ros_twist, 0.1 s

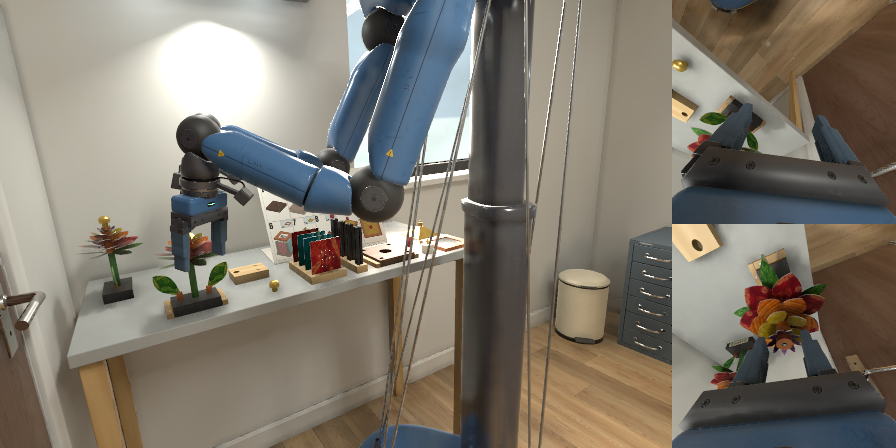R 598 -82 209, 31 8 -95, -25 97 0, 46. L 521 98 182, 15 -9 -99, 50 87 0, 85. Base. Camera 317 809 393, -8 -97 -23, -99 10 -6

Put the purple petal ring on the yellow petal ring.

right_twist: {linear: {x: 0.006, y: 0.002, z: -0.034}, angular: {x: -0.05, y: 0.23, z: 0.00}}
right_gripper: {position: 0.036}
left_twist: {linear: {x: 0.000, y: 0.000, z: 0.000}, angular: {x: 0.00, y: 0.00, z: 0.00}}
left_gripper: {position: 0.085}
cmd_vel: {linear: {x: 0.000, y: 0.000}, angular: {z: 0.00}}
